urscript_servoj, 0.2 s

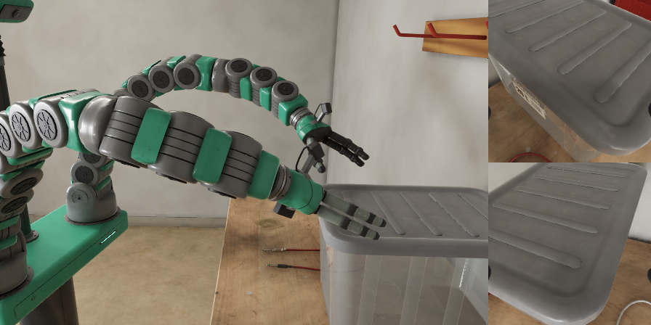R joints 14 15 4 12 55 20 14, 891 -243 296, 69 57 -45, 63 -78 -2, 126, tips 0 -75 146, 12 74 147, -12 74 147. L joints 9 12 -7 15 64 15 27, 877 33 296, 67 -54 -50, -61 -79 4, 126, tips 0 75 145, 12 -74 147, -12 -74 147. Camera 888 -928 589, -24 92 -30, 97 25 1
servoj([0.2419, 0.2594, 0.0626, 0.2098, 0.9660, 0.3511, 0.2439]) # right
rq_move(0) # right
set_thumb([0.000, -0.075, 0.146]) # right
set_index([0.012, 0.074, 0.147]) # right
set_middle([-0.012, 0.074, 0.147]) # right
servoj([0.1611, 0.2148, -0.1255, 0.2554, 1.1216, 0.2614, 0.4651]) # left
rq_move(0) # left
set_thumb([0.000, 0.075, 0.145]) # left
set_index([0.012, -0.074, 0.147]) # left
set_middle([-0.012, -0.074, 0.147]) # left

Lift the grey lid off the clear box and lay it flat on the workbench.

servoj([0.2496, 0.3114, 0.0398, 0.1378, 0.9445, 0.3726, 0.3998]) # right
servoj([0.2146, 0.2595, -0.1695, 0.1863, 1.0023, 0.2737, 0.6901]) # left
